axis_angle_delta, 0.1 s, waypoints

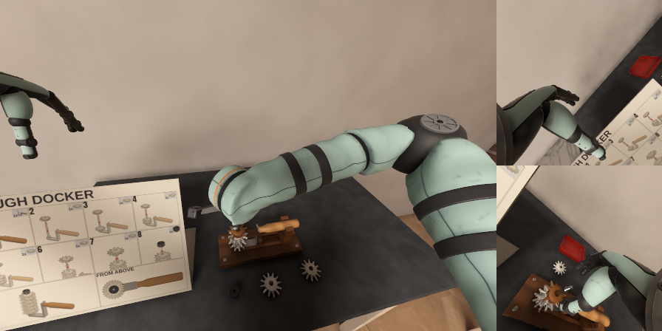R 469 -32 170, 0 1 -100, 98 -18 0, 58, tips 13 4 104, 20 75 105, 6 74 105. L 489 276 396, 0 0 -100, -100 0 0, 81, tips 13 10 103, 18 -89 104, 3 -90 105. Base. Camera 185 -12 531, 81 -13 -58, -14 -99 3

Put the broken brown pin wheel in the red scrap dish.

right position: 0.2 0.0 -1.1; rotation: -0.01 0.03 -1.00 3.0; gripper: 5.8; thumb: 0.0 0.0 0.0; index: 0.0 0.0 0.0; middle: 0.0 0.0 0.0
left position: 0.0 -0.1 0.0; rotation: 0.85 0.03 -0.53 0.2
base: 0.0 0.0 0.0
